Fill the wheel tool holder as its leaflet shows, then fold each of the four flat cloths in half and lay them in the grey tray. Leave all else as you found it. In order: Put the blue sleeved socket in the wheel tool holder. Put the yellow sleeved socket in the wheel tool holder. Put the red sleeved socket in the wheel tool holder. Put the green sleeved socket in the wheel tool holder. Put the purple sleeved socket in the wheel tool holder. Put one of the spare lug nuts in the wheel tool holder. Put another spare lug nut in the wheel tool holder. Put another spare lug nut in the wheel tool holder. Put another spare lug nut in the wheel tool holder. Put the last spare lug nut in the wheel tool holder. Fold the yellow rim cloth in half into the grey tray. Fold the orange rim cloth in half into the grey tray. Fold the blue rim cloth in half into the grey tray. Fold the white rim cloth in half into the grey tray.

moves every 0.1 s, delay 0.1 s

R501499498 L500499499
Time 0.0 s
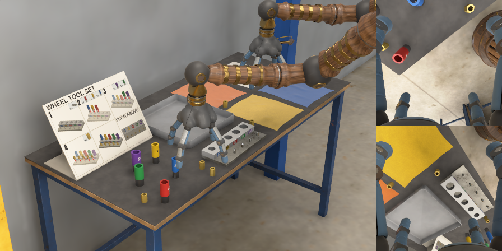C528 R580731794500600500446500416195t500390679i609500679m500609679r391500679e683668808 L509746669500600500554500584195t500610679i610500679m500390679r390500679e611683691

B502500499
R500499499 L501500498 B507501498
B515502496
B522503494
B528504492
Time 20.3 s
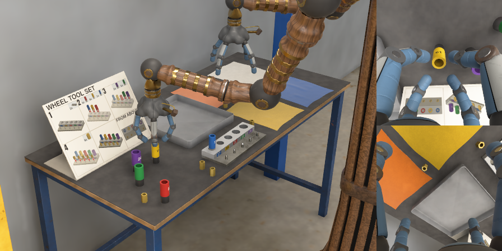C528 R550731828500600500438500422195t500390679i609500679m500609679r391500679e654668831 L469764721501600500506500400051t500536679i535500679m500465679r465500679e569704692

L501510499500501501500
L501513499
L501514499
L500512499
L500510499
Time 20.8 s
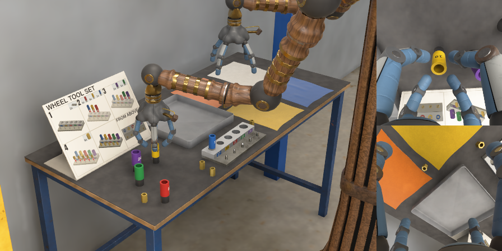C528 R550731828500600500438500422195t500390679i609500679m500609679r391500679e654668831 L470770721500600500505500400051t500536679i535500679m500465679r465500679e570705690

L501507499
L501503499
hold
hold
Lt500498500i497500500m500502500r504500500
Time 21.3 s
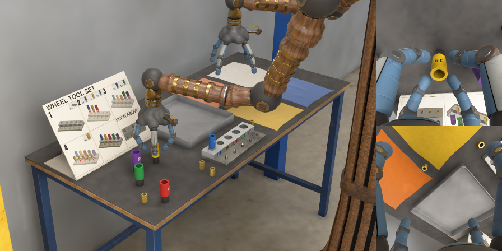C528 R550731828500600500438500422195t500390679i609500679m500609679r391500679e654668831 L469773721500600500505500400051t500536679i535500679m500465679r465500679e570706690

L500500499t500495500i495500500m500504500r506500500
Li495500500m500504500
Lt500495500i495500500m500505500r506500499
Lt500495500i495500500m500505500r506500500
Lt500495500i495500500m500505500r505500500
Lt500495500i495500500m500505500r505500500
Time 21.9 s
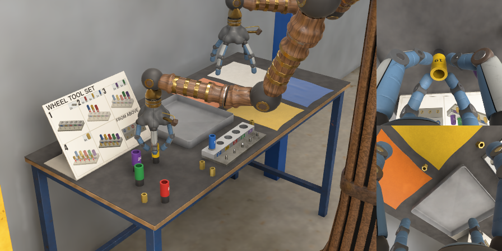C528 R550731828500600500438500422195t500390679i609500679m500609679r391500679e654668831 L469774721500600500505500400039t500529679i529500679m500470679r473500679e569706690

Lt500495500i495500500m500505500r506500500
Lt500495500i494500500m500505500r506500500
Lt500501500i499500500m500505500r506500500
Lt500501500m500505500r501500499
Lt500499499i497500498m500501499r503500498
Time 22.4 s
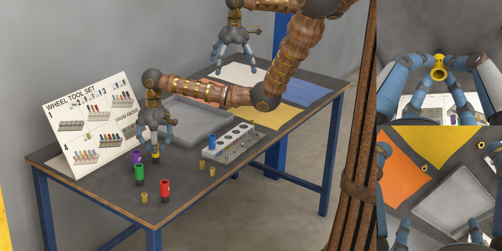C528 R550731828500600500438500422195t500390679i609500679m500609679r391500679e654668831 L469773721500600500505500400027t500523679i524500680m500477679r479500680e569706690

Lt500491497i486500494m500510495r512500494
Lt500485493i477500489m500519489r522500488
Lt500484491i475500486m500522487r525500485
Lt500487494i479500489m500518490r521500489
Lt500488494
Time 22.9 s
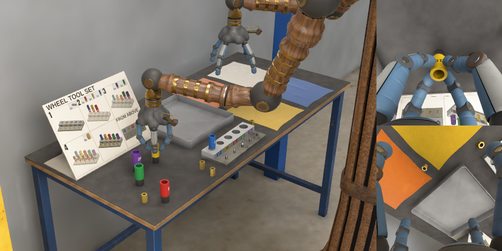C528 R550731828500600500438500422195t500390679i609500679m500609679r391500679e654668831 L469774721500600500505500400023t500522679i523500679m500479678r480500679e569706690

hold
hold
L501494499
L501487499e499497507
L500480499e499496509
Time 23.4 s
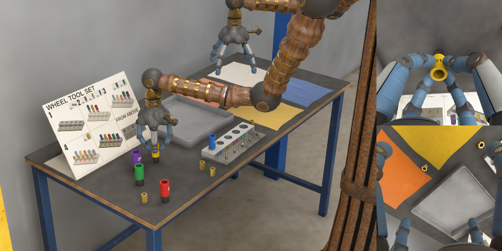C528 R550731828500600500438500422195t500390679i609500679m500609679r391500679e654668831 L469773721500600500505500400023t500522679i523500679m500479678r480500679e570706690

L500474499
L501468499t500486492i477499487m499520488r523500486
L505465501t500484491i474499485m499522487r526500484
L515472506500499500500t500482490i472499483m499525485r528500482
L525483512
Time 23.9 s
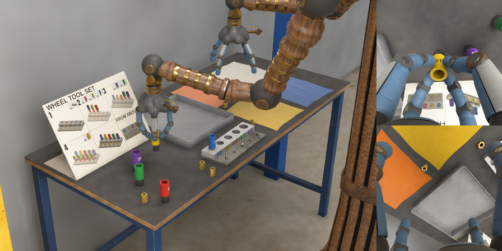C528 R550731828500600500438500422195t500390679i609500679m500609679r391500679e654668831 L470758721499600500505500400023t500521679i523500679m500479678r481500679e570705692

L531492516500499500500t500483490e517503501
L533497517500498499500r527500483
L534499517
L533500517500499499500
L533500517500498499500
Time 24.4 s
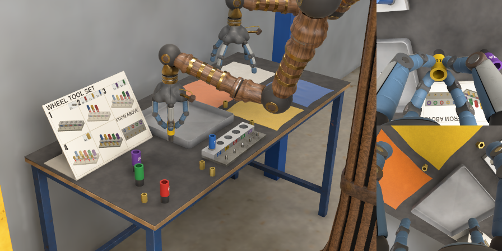C528 R550731828500600500438500422195t500390679i609500679m500609679r391500679e654668831 L486754730499600500508500400022t500521678i522500679m500479678r481499679e580708690

L534500517
L534499517500499500500
L533499517500499500500e514502497
L533499517500499499500e513501499
L534499516501499499500e511502498
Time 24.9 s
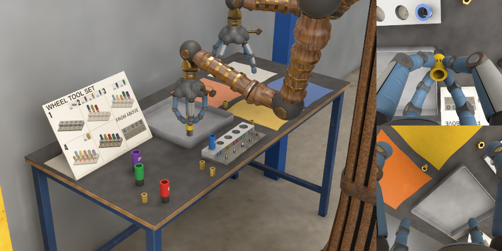C528 R550731828500600500438500422195t500390679i609500679m500609679r391500679e654668831 L505754741498600500511500401022t500521678i522500679m500479678r481499679e589711684

L535499512501498499500
L536499507
L536499498500499499500
L534500489
L528503486
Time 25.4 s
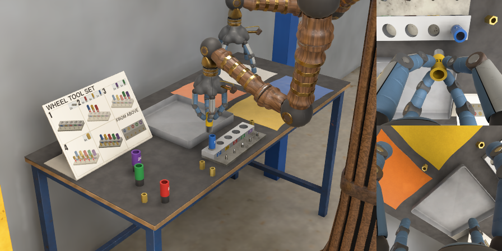C528 R550731829500600500438500422195t500390679i609500679m500609679r391500679e654668831 L524754747499600500513500401022t500521678i522500679m500479678r481499679e595714675

L521507488
L511511493
L503511497
L501507499
hold
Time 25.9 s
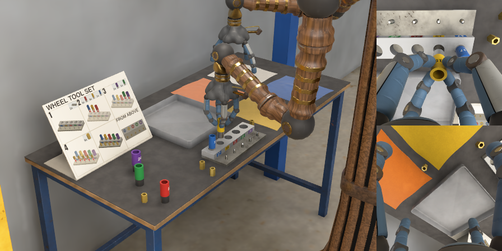C528 R550731828500600500438500422195t500390679i609500679m500609679r391500679e654668831 L533758743499600500513500401022t500521678i522500679m500479678r481499679e593717662

hold
hold
hold
hold
L499499498
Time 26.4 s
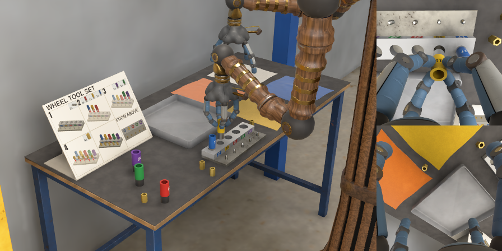C528 R550731828500600500438500422195t500390679i609500679m500609679r391500679e654668831 L534759743500600500513500401022t500521678i522500679m500479678r481499679e593717662

hold
Li472499483m500524486r527499483
hold
hold
L501500498
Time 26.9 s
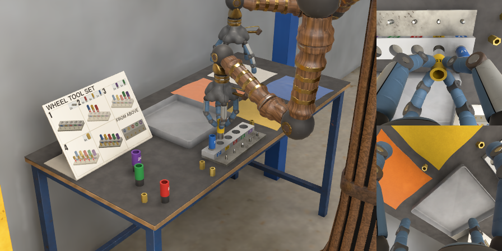C528 R550731828500600500438500422195t500390679i609500679m500609679r391500679e654668831 L533759743500600500513500401022t500521678i522499679m500479678r481499679e593717662

L501501498
L500503498
L500504499
L500506498
L500507498
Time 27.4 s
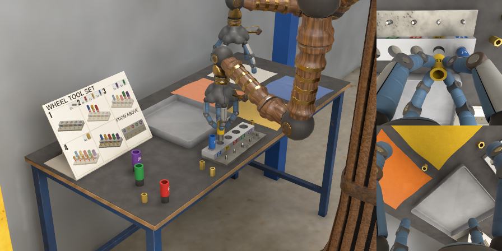C528 R550731828500600500438500422195t500390679i609500679m500609679r391500679e654668831 L533761743500600500513500401022t500521678i523499679m500479678r481499679e593717661

L501507498
L501507498
L500507498
L500507499
L500507499
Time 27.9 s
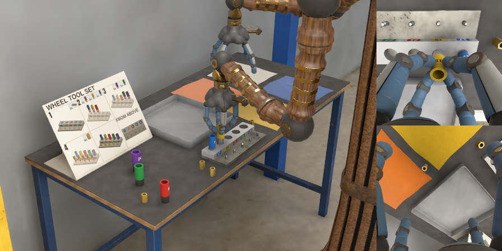C528 R550731828500600500438500422195t500390679i609500679m500609679r391500679e654668831 L533766743500600500513500401022t500521678i523499679m500479678r481499679e592718659

L500507499
L501506498
L501504498
L500503499i471498483m499524486r528499483
L500502499
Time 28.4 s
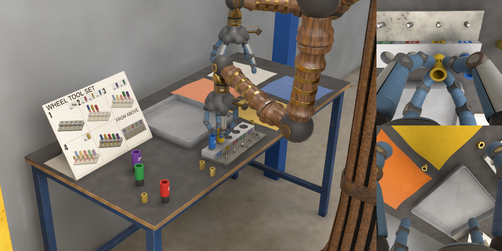C528 R550731828500600500438500422195t500390679i609500679m500609679r391500679e654668831 L533769743500600500513500401022t500521678i522499679m500479678r481499679e592718658

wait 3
L500500498t500492495i485499492m500513493r515500492
Lt500501500i499500500m500501500r501500500
Li501500500m500499500r499500500
Lt500501500i501500500m500499500r499500500
Lt500501499i502500499m500498499r499500499
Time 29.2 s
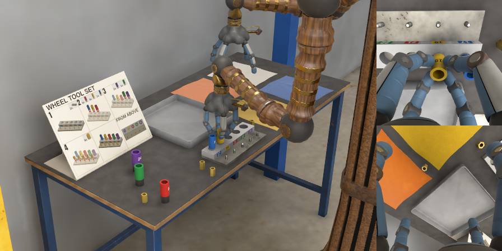C528 R550731828500600500438500422195t500390679i609500679m500609679r391500679e654668831 L533770743500600500513500401027t500523679i525499680m500477679r478499680e592718658

Lt500502499i502500499m500498499r498500499
L501499499t500509500i508500499m500491500r489500499
Lt500511501i510500500m500489501r486500500
Lt500508501r489501500
Li504501500
Lr499500500
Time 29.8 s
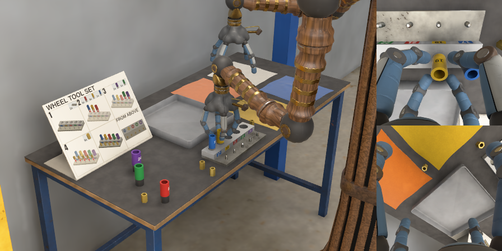C528 R550731828500600500438500422195t500390679i609500679m500609679r391500679e654668831 L533770743500600500513500401048t500534679i534499679m500466679r466500679e592718658

hold
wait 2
L500494498t500502500i502500500m500498499r498500500
L500488498
L500481499t500502500m500498500
L500476497
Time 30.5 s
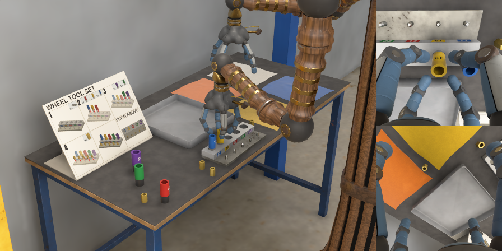C528 R550731828500600500438500422195t500390679i609500679m500609679r391500679e654668831 L533767743500600500513500401052t500536679i536500679m500464679r464500679e592718658

L496473491
L490474483500499500500
L485484474500498500500
L482495468500497500500
L479500465500496500500
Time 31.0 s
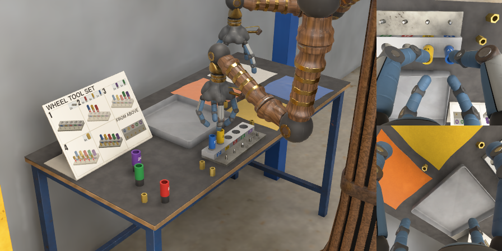C528 R550731829500600500438500422195t500390679i609500679m500609679r391500679e654668831 L530755736499600500515500401054t500537679i537500679m500463679r463500679e591718658

L479500465500495500500
L480500465499495500500
L481500466500496500500
R501499499 L481500466500496500500e493499485
L480500466500495500500e494499487
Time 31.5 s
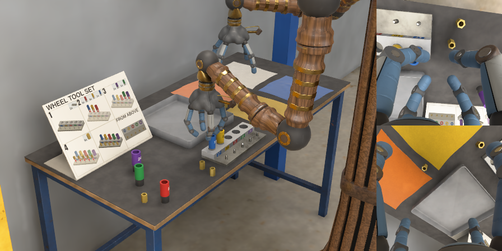C528 R550731828500600500438500422195t500390679i609500679m500609679r391500679e654668831 L517755716499600500524501403054t500537679i537500679m500463679r463500679e588718646

L480500466500495500500e496499489
L480499465500495500500e497499491
L481499466500496500500e498500493
L480500466500496500500e499500496
L480500466500496500500
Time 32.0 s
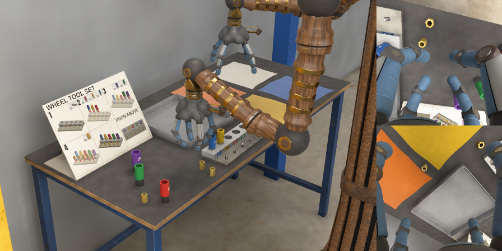C528 R550731828500600500438500422195t500390679i609500679m500609679r391500679e654668831 L506755697500600500532500405054t500537679i537500679m500463679r463500679e585718637

L481500466499496500500
L481500466499495500500
L481499466500495501500
L481499466500495501500
L481500467499496500500
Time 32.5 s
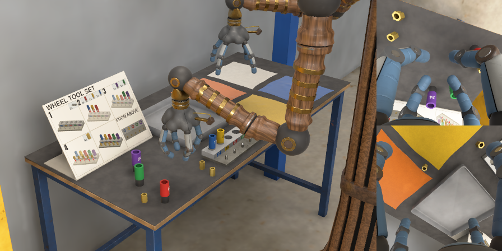C528 R550731828500600500438500422195t500390679i609500679m500609679r391500679e654668831 L495755679500600501540501408054t500537679i537500679m500463679r463500679e585718638

L483500469499496500500
L485500471499496501500
L483501470499496501500e491494544
L482502468499496501500e485493539
L485508475499496501500
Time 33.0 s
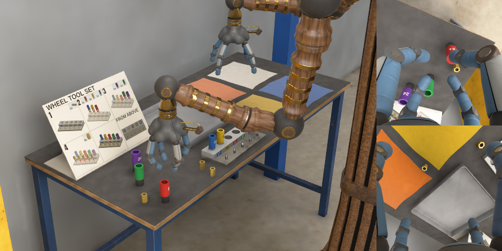C528 R550731828500600500438500422195t500390679i609500679m500609679r391500679e654668831 L485756662501600502547501412054t500537679i537500679m500463679r463500679e584717661

L491517485498496501500
L497519493499497501500
L500515497499498501500
L501508499
hold
